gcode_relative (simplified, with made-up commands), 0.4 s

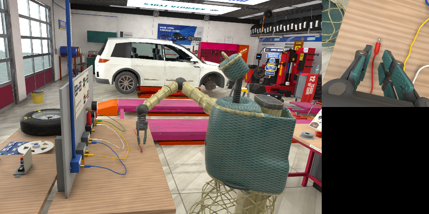R 628 -118 58, -12 44 -89, 97 26 0, 25. Base. Camera 359 1366 725, 10 -96 -26, -99 -11 6

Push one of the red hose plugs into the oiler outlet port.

G91 G1 X-7.2 Y30.3 Z-26.8
